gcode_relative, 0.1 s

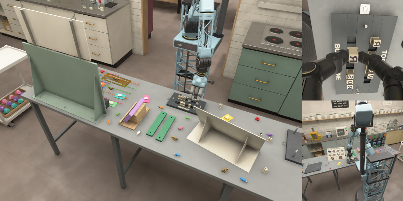R 535 250 96, 9 1 -100, 100 2 9, 12, tips 0 -18 176, 30 94 176, 0 18 177, -30 95 177. Base. Camera 1829 562 1192, -66 -36 -66, -47 88 -1

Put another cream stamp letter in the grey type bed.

G91 G1 X0.8 Y-2.8 Z-6.9 A0.0 B0.0 C0.0 S0.0
